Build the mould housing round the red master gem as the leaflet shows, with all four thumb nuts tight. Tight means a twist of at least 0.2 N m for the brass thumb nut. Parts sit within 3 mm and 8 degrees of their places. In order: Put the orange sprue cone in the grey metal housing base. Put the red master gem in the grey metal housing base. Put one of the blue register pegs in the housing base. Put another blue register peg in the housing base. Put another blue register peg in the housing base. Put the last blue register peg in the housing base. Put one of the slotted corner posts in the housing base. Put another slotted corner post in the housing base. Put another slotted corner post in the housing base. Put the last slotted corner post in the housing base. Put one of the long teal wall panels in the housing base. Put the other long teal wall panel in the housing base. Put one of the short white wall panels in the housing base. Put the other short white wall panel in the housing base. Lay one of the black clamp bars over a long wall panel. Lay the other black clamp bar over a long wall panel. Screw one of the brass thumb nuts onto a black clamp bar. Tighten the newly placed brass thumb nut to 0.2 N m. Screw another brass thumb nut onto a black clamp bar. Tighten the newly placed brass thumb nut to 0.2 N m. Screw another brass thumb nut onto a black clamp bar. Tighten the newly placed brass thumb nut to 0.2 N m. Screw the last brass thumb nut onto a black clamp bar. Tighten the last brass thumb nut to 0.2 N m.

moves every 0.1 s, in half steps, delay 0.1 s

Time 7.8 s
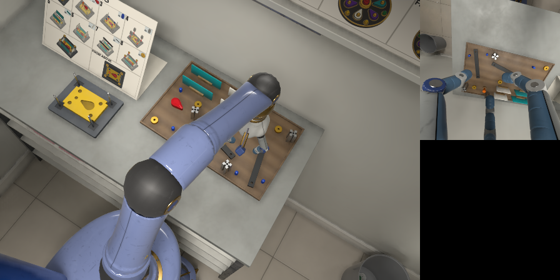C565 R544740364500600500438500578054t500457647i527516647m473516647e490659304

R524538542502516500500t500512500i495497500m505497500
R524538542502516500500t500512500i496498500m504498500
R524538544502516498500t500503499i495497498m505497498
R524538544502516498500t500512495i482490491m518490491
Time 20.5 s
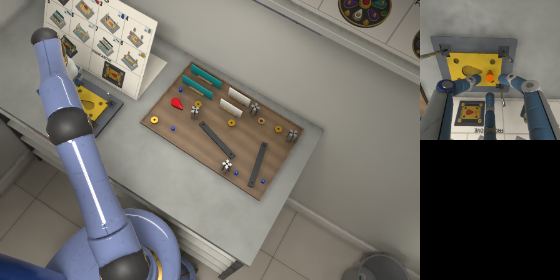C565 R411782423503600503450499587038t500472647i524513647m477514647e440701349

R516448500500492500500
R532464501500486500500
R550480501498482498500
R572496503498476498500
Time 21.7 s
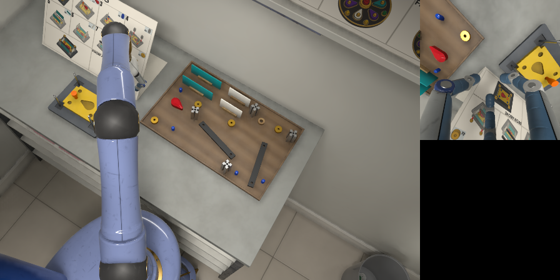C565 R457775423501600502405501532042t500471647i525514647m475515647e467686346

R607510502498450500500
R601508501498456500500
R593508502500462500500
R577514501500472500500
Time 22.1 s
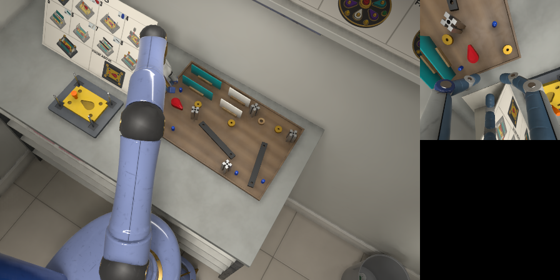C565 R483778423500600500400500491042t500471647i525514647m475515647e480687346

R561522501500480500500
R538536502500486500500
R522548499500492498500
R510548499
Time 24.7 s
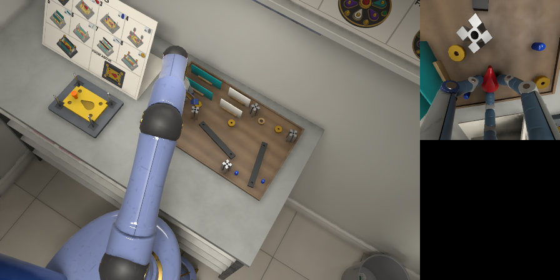C565 R495799423500600500403500476029t500477647i520511648m480511648e490698352

R500498500t500508496i489494494m511494494
R500482498t500509496i488493494m512494494
R500464498m511494495
R500452500
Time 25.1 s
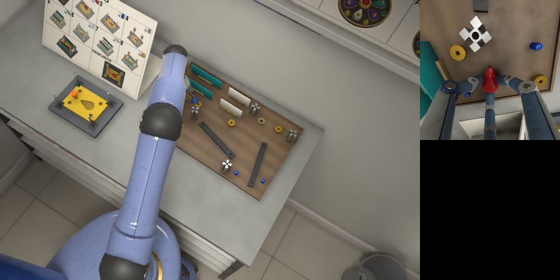C565 R495798423500600500403500475027t500478647i519511647m481511646e490697351

R500448502500502500500
R496446499500508500500
R490450497500516500500
R474456496500528500500
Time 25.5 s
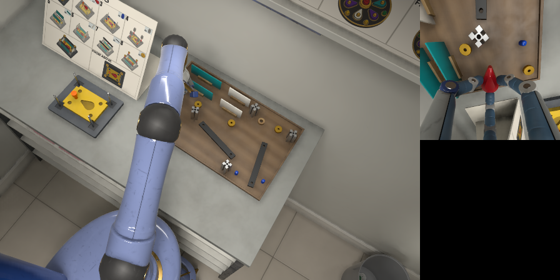C565 R494785423500600500402500480027t500478646i519511647m481511646e489692348

R458466496498542500500
R442478494498558502500
R430488492500570502500
R427492491500578500500
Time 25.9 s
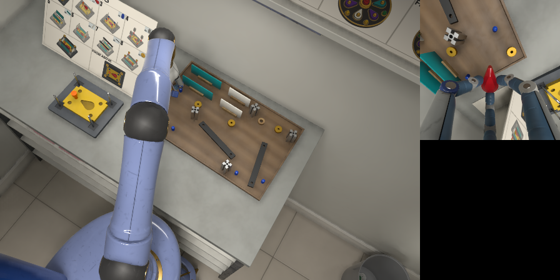C565 R484779422500600500401500517027t500478646i519511647m481511646e483687346

R428492491500582500500
R433492490500584502500
R435492490500584502500e444494494
R436494493498582502500
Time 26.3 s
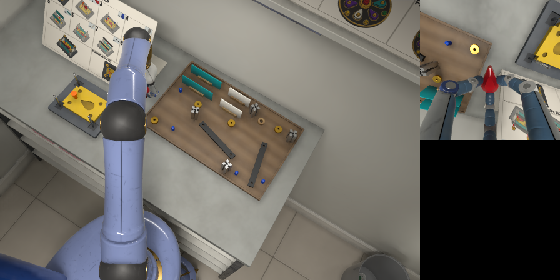C565 R470778421500600501425500566027t500478646i519511647m481511646e471684345

R436494493498584502500
R439494491500584500500
R439492491500584500500
R434492492500584502500
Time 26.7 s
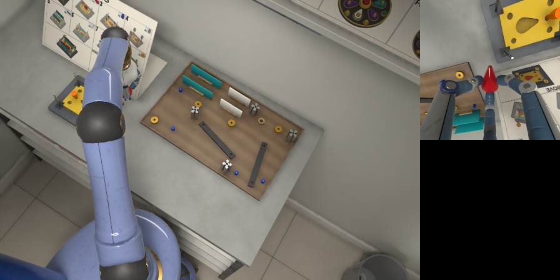C565 R455776419500600500487500599027t500478646i519511647m481511646e460684343

R434494492500586502500
R431494490500584500500
R427492489500582500500
R427492491500576500500
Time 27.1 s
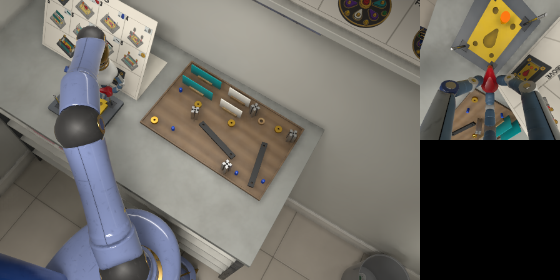C565 R439775417500600500550500587027t500478646i519511647m481511646e449684341

R432496492500568502500
R442510494500554502500
R454524493500540500500i489492494m510494495
R474538496500526500500
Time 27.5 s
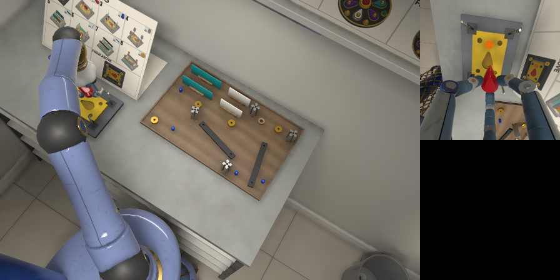C565 R427775416500600500582500558027t500478646i519511647m481511646e440687340

R490548499
R498552500
R498550500
R500546500
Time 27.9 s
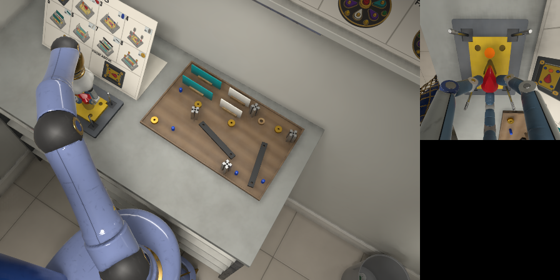C565 R423786416500600500588500548027t500478647i519510647m482510646e437692342

R502538500
R502520498500502500500
R500506498
hold
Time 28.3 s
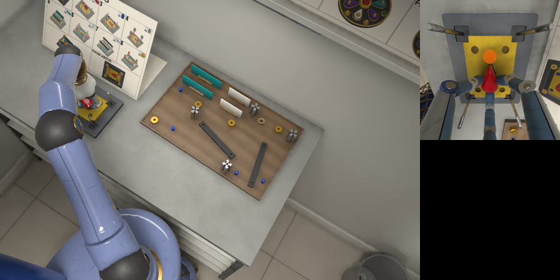C565 R423793416500600500588500547027t500478647i519510647m482510646e436695344

hold
R502500502500500502500
R502502502497500504500
R502506500
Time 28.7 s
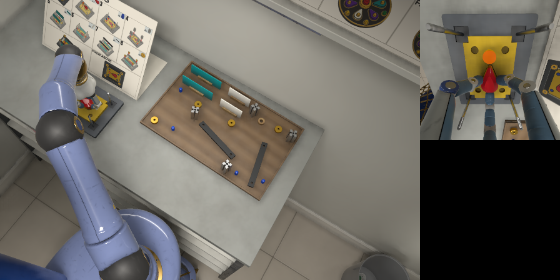C565 R423793416499600499588501547027t500478647i519510647m482510646e436695344

R500508500
R500508500
R500510500
hold
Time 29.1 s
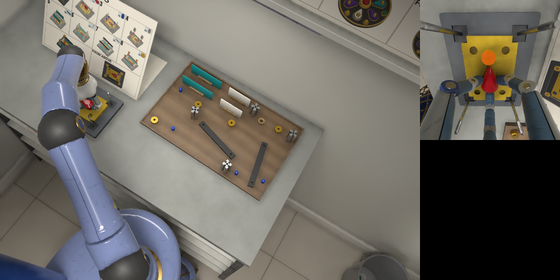C565 R423795416498600499588502547027t500478647i519510647m482510646e437696345

hold
Rt500509496i490493495m509494496
hold
Rt500507497i492495497m507496497
Rt500502499i497498499m503499499
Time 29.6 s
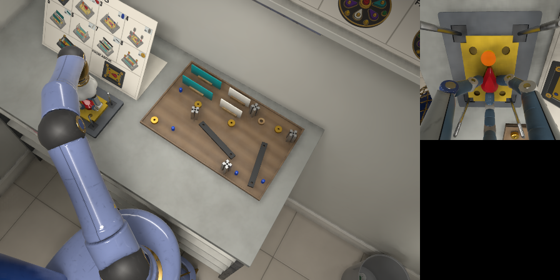C565 R423795416498600499588502547027t500478646i519510646m481510646e437697345

Rt500499500i501500500m500501500
Rt500499500i501501500m499501500
Rt500498500i502501500m498501500
Rt500498500i502501500m498501500
R500498500t500496500i504502500m496502500
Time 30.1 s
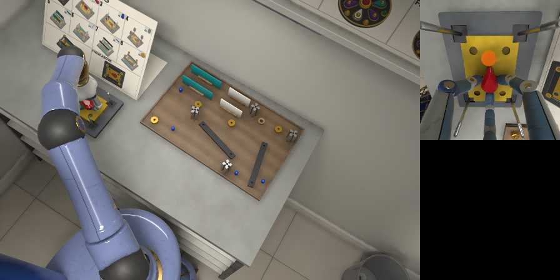C565 R423795416498600499588502547031t500475647i520511647m480511647e437697345

R500482500t500498500i504502500m496502500
R500460500i503502500
R500446498m499501500
R502440498e500478486
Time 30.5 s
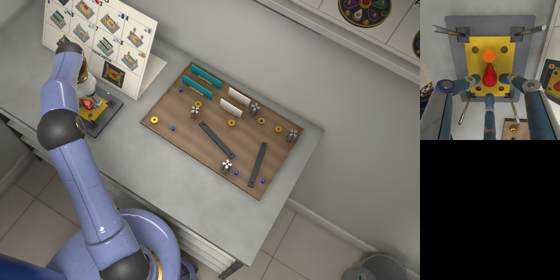C565 R423790416498600499588502547039t500472647i524513647m476513646e437695344

R504440501
R508444499
R525458494498502500500
R544472490498504500500
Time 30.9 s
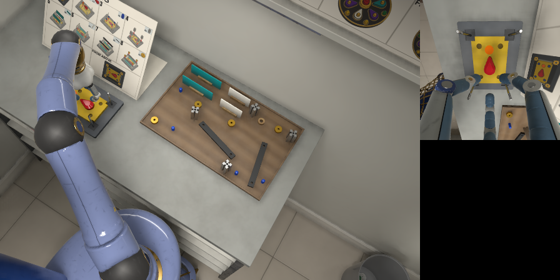C565 R424778416498600499588502547039t500472647i525513647m476514646e438689340

R561488487500504498500
R575502483500506498500
R588506479500508500500
R601508476500508500500
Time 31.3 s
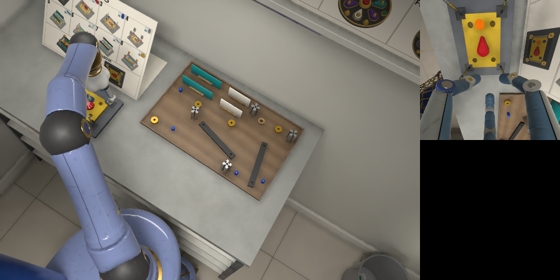C565 R436775412499600499590502544039t500472647i525514647m476514646e443683338

R605510475500508498500
R604510477500510498500
R604510477500510498500
R605510475500510498500
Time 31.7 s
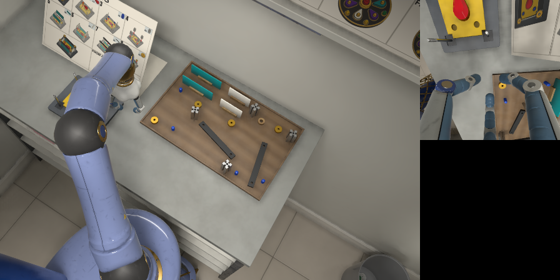C565 R462778406499600500593501537039t500472647i525514647m476514646e452677335

R603510475500510498500
R599510476500508498500
R586510480500506498500e525500506
R567514484
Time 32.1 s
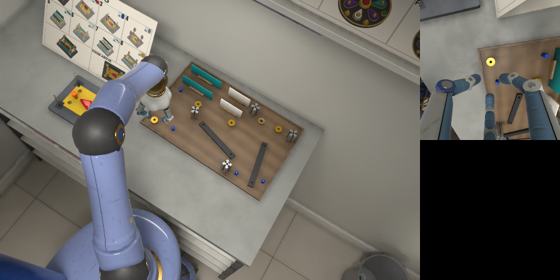C565 R484780400499600500595500530039t500472647i525514647m476514646e461674335

R548528489500504500500
R535542493
R517544496
R504538499
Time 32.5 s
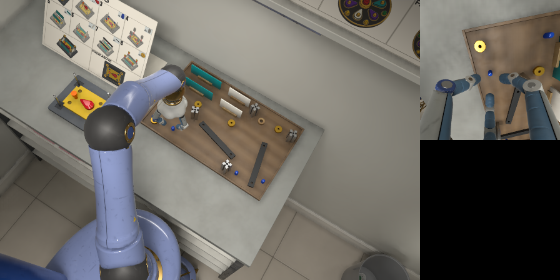C565 R494787398499600500596501528039t500472647i525514647m476514646e466677338

R500522500500500498500
R500506500
hold
hold
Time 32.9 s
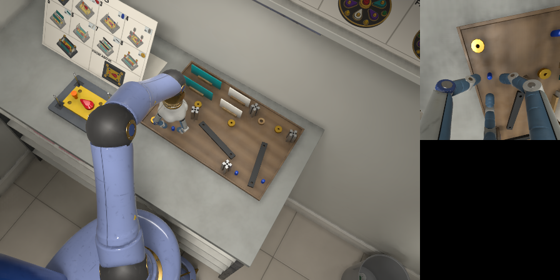C565 R494791398500600500596500528039t500472647i525514647m476514646e466679340

R500502500t500503500i497499500m502499500
R500506500t500505500i495498500m504498500
R500508500500502500500t500505500m504498500
R498508500t500505500i495498500m504498500
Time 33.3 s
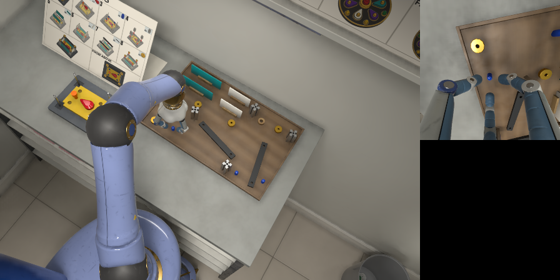C565 R494792398500600500596500528033t500476647i522512647m478512647e466679340

R498506500t500505500i495497500m504498500
R500508498m504498500
R500512498t500503499i496497499m504498499
R500518500t500501500i499499500m502499500
